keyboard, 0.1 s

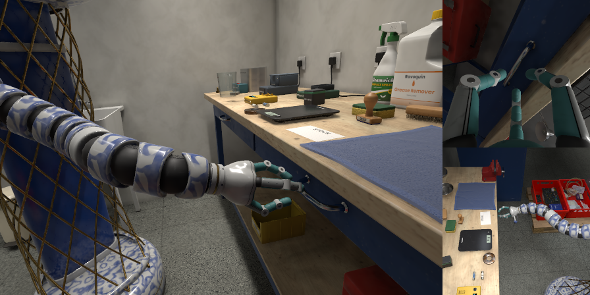R 123 248 438, 93 31 20, 30 -95 6, 39, tips 0 -28 146, 24 14 147, -24 14 147. Camera 319, -3 32 95, 100 8 0

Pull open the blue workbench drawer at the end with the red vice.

> d10 f3 w2
